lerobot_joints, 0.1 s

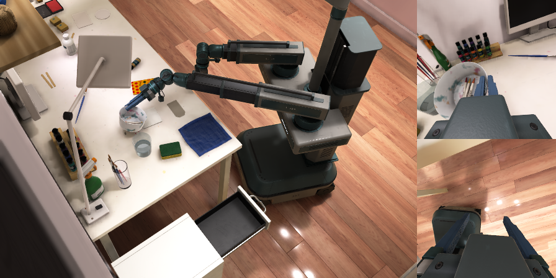R joints 14 26 2 0 -90 -14, 466 -275 677, 0 0 -100, 0 -100 0, 80. L joints -27 147 144 -66 -51 62, 878 -59 841, 88 35 -31, 29 -93 -20, 6. Torso joints 427. Camera 805 1230 2432, -14 -54 -83, -97 22 1
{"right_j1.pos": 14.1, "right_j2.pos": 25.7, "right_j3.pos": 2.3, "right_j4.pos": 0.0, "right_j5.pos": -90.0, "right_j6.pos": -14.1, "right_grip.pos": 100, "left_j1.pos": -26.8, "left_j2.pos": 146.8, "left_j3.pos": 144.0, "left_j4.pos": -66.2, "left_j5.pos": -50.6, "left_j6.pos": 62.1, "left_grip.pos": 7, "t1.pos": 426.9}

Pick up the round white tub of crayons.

{"right_j1.pos": 14.2, "right_j2.pos": 25.6, "right_j3.pos": 2.2, "right_j4.pos": 0.0, "right_j5.pos": -90.0, "right_j6.pos": -14.1, "right_grip.pos": 100, "left_j1.pos": -25.6, "left_j2.pos": 155.2, "left_j3.pos": 152.5, "left_j4.pos": -61.4, "left_j5.pos": -50.7, "left_j6.pos": 58.6, "left_grip.pos": 4, "t1.pos": 427.0}
